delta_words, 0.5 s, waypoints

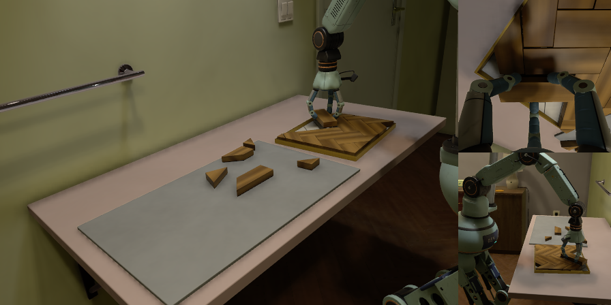R 298 430 1246, 0 100 -1, -44 -1 -90, 55, tips 0 -34 146, 29 16 146, -35 19 147. Base. Camera 478, -4 40 92, 100 9 0

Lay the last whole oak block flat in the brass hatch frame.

R right 4 down 7 near 2 tipright 1 close 15t500505499i490499498m512493497
